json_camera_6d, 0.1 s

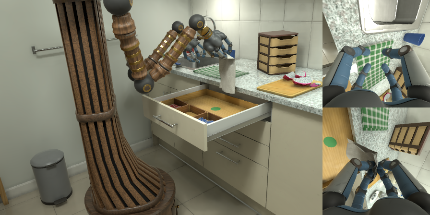R 366 -299 1575, 66 47 59, 75 -41 -52, 7, tips 0 -15 177, 11 0 175, 3 12 176, -11 -3 176. L 266 -358 2008, 55 62 56, 9 -71 70, 55, tips 0 37 179, 37 0 179, 0 -38 179, -38 0 179. Base. Camera 1413, -8 -93 -35
{"right": {"position": [0.366, -0.299, 1.575], "rotation": [0.000, -0.783, 0.623, 0.749, -0.413, -0.518], "gripper": 0.007, "thumb": [0.000, -0.015, 0.177], "index": [0.011, 0.000, 0.175], "middle": [0.003, 0.012, 0.176], "ring": [-0.011, -0.003, 0.176]}, "left": {"position": [0.266, -0.358, 2.008], "rotation": [-0.830, 0.341, 0.442, 0.086, -0.705, 0.704], "gripper": 0.055, "thumb": [0.000, 0.037, 0.179], "index": [0.037, 0.000, 0.179], "middle": [0.000, -0.038, 0.179], "ring": [-0.038, 0.000, 0.179]}, "base": [0.000, 0.000, 0.000]}

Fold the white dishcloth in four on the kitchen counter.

{"right": {"position": [0.366, -0.299, 1.574], "rotation": [0.000, -0.783, 0.622, 0.749, -0.413, -0.519], "gripper": 0.000, "thumb": [0.000, -0.006, 0.171], "index": [-0.002, 0.000, 0.168], "middle": [0.000, -0.003, 0.167], "ring": [0.003, 0.000, 0.167]}, "left": {"position": [0.266, -0.358, 2.008], "rotation": [-0.830, 0.340, 0.442, 0.086, -0.706, 0.703], "gripper": 0.055, "thumb": [0.000, 0.037, 0.179], "index": [0.038, 0.000, 0.179], "middle": [0.000, -0.038, 0.179], "ring": [-0.038, 0.000, 0.179]}, "base": [0.000, 0.000, 0.000]}
